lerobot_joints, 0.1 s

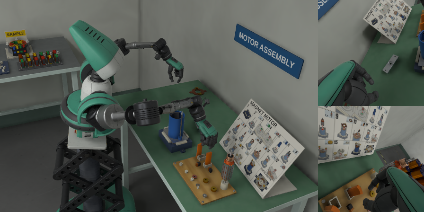R joints -40 136 44 104 80 -80 100, 541 -281 142, -8 -4 -100, 67 -74 -3, 12, tips 15 28 125, 15 65 125, 6 44 75, -10 40 66, -21 39 60. L joints 105 66 -73 119 -94 76 -150, 478 182 242, 0 -1 -100, -91 42 0, 8, tips 15 -31 124, 15 -63 126, 7 -44 74, -10 -40 66, -22 -39 59. Torso joints 232. Base. Camera 75 -1472 1161, 16 83 -54, 99 -17 3
{"right_j1.pos": -40.2, "right_j2.pos": 136.4, "right_j3.pos": 44.5, "right_j4.pos": 104.3, "right_j5.pos": 80.3, "right_j6.pos": -80.1, "right_j7.pos": 99.8, "right_grip.pos": 12, "right_thumb_x.pos": 14.9, "right_thumb_y.pos": 27.6, "right_thumb_z.pos": 124.5, "right_index_x.pos": 15.4, "right_index_y.pos": 65.0, "right_index_z.pos": 125.1, "right_middle_x.pos": 6.1, "right_middle_y.pos": 43.9, "right_middle_z.pos": 74.7, "right_ring_x.pos": -10.2, "right_ring_y.pos": 40.1, "right_ring_z.pos": 66.1, "right_little_x.pos": -21.5, "right_little_y.pos": 39.2, "right_little_z.pos": 59.9, "left_j1.pos": 105.2, "left_j2.pos": 66.5, "left_j3.pos": -73.4, "left_j4.pos": 119.0, "left_j5.pos": -94.0, "left_j6.pos": 76.2, "left_j7.pos": -149.9, "left_grip.pos": 8, "left_thumb_x.pos": 15.4, "left_thumb_y.pos": -31.0, "left_thumb_z.pos": 124.1, "left_index_x.pos": 15.3, "left_index_y.pos": -63.3, "left_index_z.pos": 125.5, "left_middle_x.pos": 6.7, "left_middle_y.pos": -43.9, "left_middle_z.pos": 74.3, "left_ring_x.pos": -9.7, "left_ring_y.pos": -40.4, "left_ring_z.pos": 66.2, "left_little_x.pos": -21.6, "left_little_y.pos": -39.2, "left_little_z.pos": 59.3, "t1.pos": 231.7, "forward.pos": 0.0, "left.pos": 0.0, "turn_left.pos": 0.0}

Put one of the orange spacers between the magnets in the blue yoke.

{"right_j1.pos": -44.6, "right_j2.pos": 139.1, "right_j3.pos": 48.0, "right_j4.pos": 99.3, "right_j5.pos": 81.2, "right_j6.pos": -86.3, "right_j7.pos": 105.7, "right_grip.pos": 13, "right_thumb_x.pos": 15.5, "right_thumb_y.pos": 27.3, "right_thumb_z.pos": 124.7, "right_index_x.pos": 15.2, "right_index_y.pos": 65.6, "right_index_z.pos": 125.2, "right_middle_x.pos": 6.1, "right_middle_y.pos": 43.7, "right_middle_z.pos": 74.7, "right_ring_x.pos": -10.3, "right_ring_y.pos": 40.2, "right_ring_z.pos": 66.6, "right_little_x.pos": -21.1, "right_little_y.pos": 39.3, "right_little_z.pos": 59.9, "left_j1.pos": 105.4, "left_j2.pos": 66.4, "left_j3.pos": -73.3, "left_j4.pos": 118.9, "left_j5.pos": -93.8, "left_j6.pos": 76.3, "left_j7.pos": -150.0, "left_grip.pos": 8, "left_thumb_x.pos": 15.4, "left_thumb_y.pos": -31.3, "left_thumb_z.pos": 124.2, "left_index_x.pos": 14.8, "left_index_y.pos": -62.4, "left_index_z.pos": 125.0, "left_middle_x.pos": 6.7, "left_middle_y.pos": -43.9, "left_middle_z.pos": 74.3, "left_ring_x.pos": -9.6, "left_ring_y.pos": -40.3, "left_ring_z.pos": 66.1, "left_little_x.pos": -21.2, "left_little_y.pos": -38.9, "left_little_z.pos": 58.7, "t1.pos": 230.6, "forward.pos": 0.1, "left.pos": 0.0, "turn_left.pos": 0.0}
